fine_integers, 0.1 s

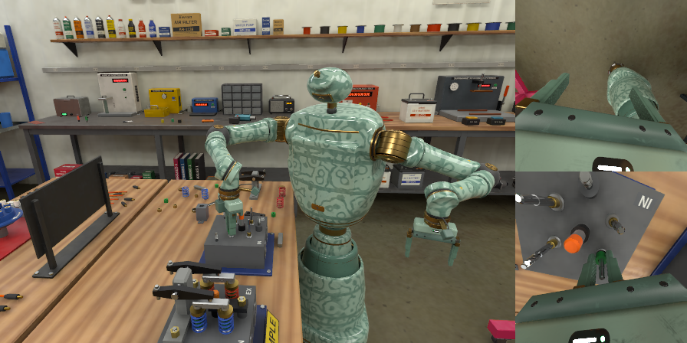R 559 -101 118, 2 1 -100, 42 91 1, 18. L 222 433 60, 0 0 -100, 29 -96 0, 110. Base. Camera 1199 555 661, -72 -60 -35, -64 77 -1
55878,-10093,11836,6796,30532,166,1842,22151,43284,6004,-31046,-4664,30,11000,0,0,0

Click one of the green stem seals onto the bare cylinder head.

55815,-10217,10752,6812,30617,76,0,22283,43246,6012,-31037,-4663,49,11000,-5,2,1
